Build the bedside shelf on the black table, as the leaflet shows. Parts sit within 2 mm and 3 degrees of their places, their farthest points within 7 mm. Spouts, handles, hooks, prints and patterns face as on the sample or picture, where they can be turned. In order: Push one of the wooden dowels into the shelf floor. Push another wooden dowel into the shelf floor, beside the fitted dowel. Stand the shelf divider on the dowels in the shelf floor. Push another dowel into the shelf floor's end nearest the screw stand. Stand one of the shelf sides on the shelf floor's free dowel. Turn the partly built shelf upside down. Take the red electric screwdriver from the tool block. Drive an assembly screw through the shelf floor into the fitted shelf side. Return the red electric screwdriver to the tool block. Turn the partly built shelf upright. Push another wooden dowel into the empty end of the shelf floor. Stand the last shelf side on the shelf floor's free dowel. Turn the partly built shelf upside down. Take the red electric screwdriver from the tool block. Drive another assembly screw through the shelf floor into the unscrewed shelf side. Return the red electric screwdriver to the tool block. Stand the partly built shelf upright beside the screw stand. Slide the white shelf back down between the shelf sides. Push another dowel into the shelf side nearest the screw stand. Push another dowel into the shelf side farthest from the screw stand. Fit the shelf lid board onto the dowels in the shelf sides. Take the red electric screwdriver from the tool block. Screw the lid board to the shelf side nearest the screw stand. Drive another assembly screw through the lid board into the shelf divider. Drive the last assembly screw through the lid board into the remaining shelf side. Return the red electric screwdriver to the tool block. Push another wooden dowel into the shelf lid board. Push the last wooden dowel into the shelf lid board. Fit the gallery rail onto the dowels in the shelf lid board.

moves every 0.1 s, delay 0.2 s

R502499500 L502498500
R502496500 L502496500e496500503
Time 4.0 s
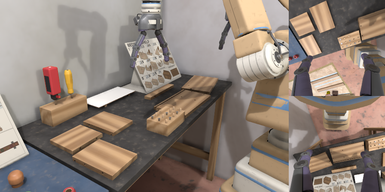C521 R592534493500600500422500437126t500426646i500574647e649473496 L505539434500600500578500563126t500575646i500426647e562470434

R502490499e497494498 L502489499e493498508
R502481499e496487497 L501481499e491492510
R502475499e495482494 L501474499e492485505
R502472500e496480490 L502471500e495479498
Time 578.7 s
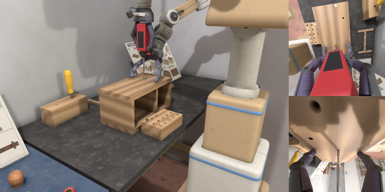C521 R499567481463575446583500444111t500436646i500563646e568487541 L498535480497600500424498565034t500523644i500471645e490438433

hold
L501512498
Ri500491502
hold
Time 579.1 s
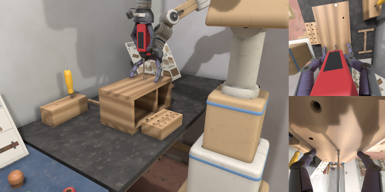C521 R499567481463575446583500444111t500436646i500563647e568487541 L498535480497600500424498564034t500523644i500471645e490439433

L500512498
hold
L501512498
hold
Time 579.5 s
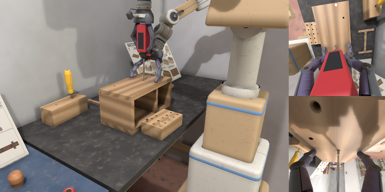C521 R499567481463575446583500444111t500436646i500563647e568487541 L498536480497600500423498564034t500523644i500471645e490439433

L500512498
hold
L501512498
hold
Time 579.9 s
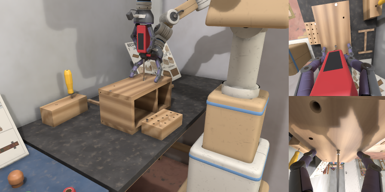C521 R499567481463575446583500444111t500436646i500563647e568487541 L498536480497600500423498564034t500523644i500471645e490440434

L501512498
L500512498
L500512498
L500512498
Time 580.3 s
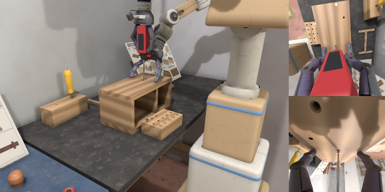C521 R499567481463575446583500444111t500436646i500563647e568487541 L498537480497600500423498564034t500523644i500471645e490440434

Rt500503501 L501512498
Rt500503500 L501512498
hold
hold
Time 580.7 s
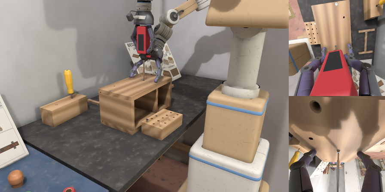C521 R499567481463575446583500444111t500436646i500564647e568487541 L498537480497600500423498564034t500523644i500471645e490440434

Ri500490502 L500511498
hold
hold
hold
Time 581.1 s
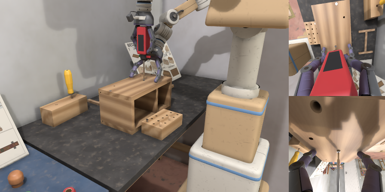C521 R499567481463575445583500444111t500436645i500564646e567487541 L498538480497600500423498564034t500523644i500471645e490441434

Rt500503502i500490502 L501510498
L501511498
L501511498
Ri500490502 L500511498
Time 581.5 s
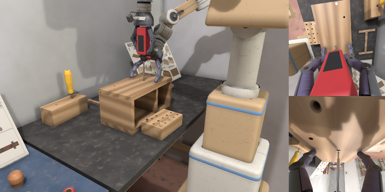C521 R499567481463575446583500444111t500436646i500563646e568487541 L498538480497600500423498563035t500523644i500471645e490441434

L500511498
hold
hold
hold
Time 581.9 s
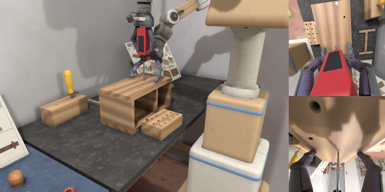C521 R499567481463575446582500443111t500436646i500563646e568487541 L498539480497600500423498563035t500523644i500471645e490441434

Ri500489502
hold
L501510498
L501511498
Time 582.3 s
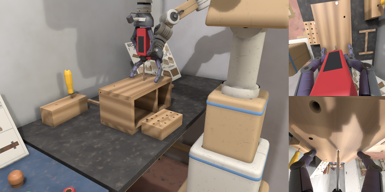C521 R499567481463575446582500443111t500436646i500563646e568487541 L498539480497600500422498563035t500523644i500471645e490442434

Ri500489503 L501512498
hold
Rt500504500
L500512498
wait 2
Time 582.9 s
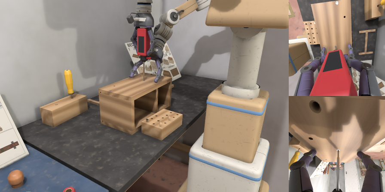C521 R499567481463575446583500444111t500436646i500563646e568487541 L498539480497600500422498563035t500523644i500471645e490442434

L501511498501505500500
L501510498501504500500
L501508498500502500500
Rt500504502 L501505498500500500500
Ri500488503 L501501498501499500500
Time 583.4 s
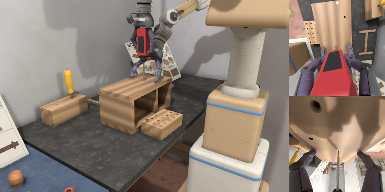C521 R499567481463575445583500444111t500436645i500564646e568487541 L498539480497600499421498561035t500523644i500471645e490442434

R503510500 L501497498501498500500
R503508500 L501492498501498500500
R502505500501500499500 L501486498
R503499500 L502481498
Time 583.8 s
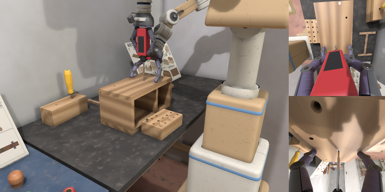C521 R499567481463575446583500444111t500437646i500564647e568487542 L498539479498600499418498557034t500523644i500472645e489442433

R504492501500500499500 L502480498500500501500
R504485502t500502500 L502482499
R504480503499500501500t500498499i500502499 L501484499500500500500
R505482504t500497499i500509498 L501490498
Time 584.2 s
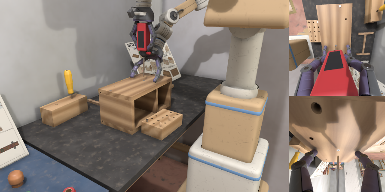C521 R499565482464576446583499444098t500440647i500554649e569485544 L498532479497600500418497556034t500523644i500472645e490436432

R504486503t500497499
R503491502i500507498 L502498499
hold
R501498499
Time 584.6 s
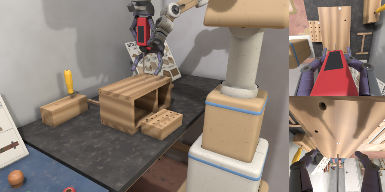C521 R501559483463575445583499444107t500437646i500560648e570482548 L498529479497600500418498557034t500523644i500472645e490435431

hold
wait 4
L502499499
hold
hold
